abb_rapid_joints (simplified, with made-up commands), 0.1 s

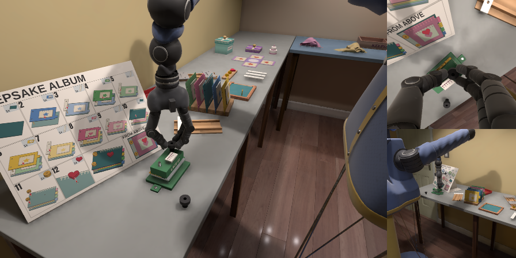R joints 110 14 -116 117 -63 8 -34, 610 48 93, 0 0 -100, -71 -70 0, 16, tips 0 -19 177, 15 19 177, -15 19 178. Torso joints 661. Base. Camera 303 552 509, 36 -77 -54, -90 -43 1
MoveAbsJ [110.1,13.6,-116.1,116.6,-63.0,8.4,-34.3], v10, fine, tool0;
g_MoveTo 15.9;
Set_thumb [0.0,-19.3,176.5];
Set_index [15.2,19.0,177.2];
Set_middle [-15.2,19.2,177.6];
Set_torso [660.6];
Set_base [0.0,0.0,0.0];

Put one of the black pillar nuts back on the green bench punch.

MoveAbsJ [108.3,14.3,-114.0,116.4,-65.6,7.5,-9.6], v100, fine, tool0;
g_MoveTo 0.4;
Set_thumb [0.0,-12.9,174.1];
Set_index [15.2,16.6,176.3];
Set_middle [-15.2,13.1,175.7];
Set_base [-0.1,0.0,0.0];
